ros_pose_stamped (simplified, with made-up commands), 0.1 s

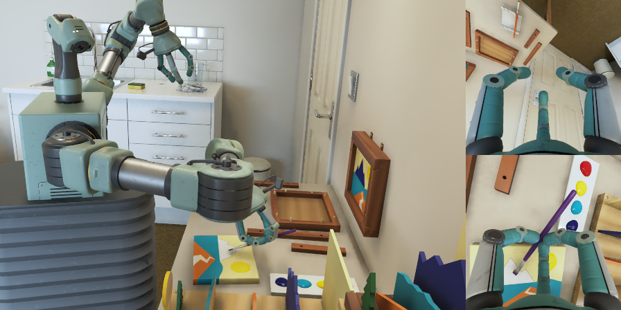R 483 -241 68, 43 -25 -87, -50 -86 0, 4, tips 0 -15 132, 7 4 131, -6 4 132. L 333 280 392, 40 8 -91, -70 67 -24, 47, tips 0 32 147, 27 -16 146, -27 -16 146. Base. Camera 166 -1123 593, 23 92 -31, 97 -23 4
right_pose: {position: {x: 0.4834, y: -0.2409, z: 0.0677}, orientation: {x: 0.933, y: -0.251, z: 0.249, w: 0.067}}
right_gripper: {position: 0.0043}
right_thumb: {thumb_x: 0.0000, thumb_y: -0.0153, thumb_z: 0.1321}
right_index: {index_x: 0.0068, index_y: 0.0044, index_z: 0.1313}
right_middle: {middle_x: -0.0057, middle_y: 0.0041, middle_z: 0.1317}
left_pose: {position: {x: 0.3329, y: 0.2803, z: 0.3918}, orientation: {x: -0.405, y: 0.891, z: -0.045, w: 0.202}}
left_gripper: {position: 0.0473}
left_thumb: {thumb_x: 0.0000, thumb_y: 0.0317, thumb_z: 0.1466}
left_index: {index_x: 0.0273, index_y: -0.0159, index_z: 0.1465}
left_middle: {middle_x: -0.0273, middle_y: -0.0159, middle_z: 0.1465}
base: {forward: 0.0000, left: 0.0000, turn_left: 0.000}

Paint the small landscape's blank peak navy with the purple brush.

right_pose: {position: {x: 0.4796, y: -0.2307, z: 0.0654}, orientation: {x: 0.933, y: -0.251, z: 0.250, w: 0.067}}
right_gripper: {position: 0.0000}
right_thumb: {thumb_x: 0.0000, thumb_y: -0.0120, thumb_z: 0.1297}
right_index: {index_x: 0.0033, index_y: 0.0016, index_z: 0.1289}
right_middle: {middle_x: -0.0026, middle_y: 0.0015, middle_z: 0.1289}
left_pose: {position: {x: 0.3327, y: 0.2803, z: 0.3919}, orientation: {x: -0.405, y: 0.891, z: -0.045, w: 0.202}}
left_gripper: {position: 0.0472}
left_index: {index_x: 0.0272, index_y: -0.0162, index_z: 0.1470}
left_middle: {middle_x: -0.0273, middle_y: -0.0162, middle_z: 0.1470}
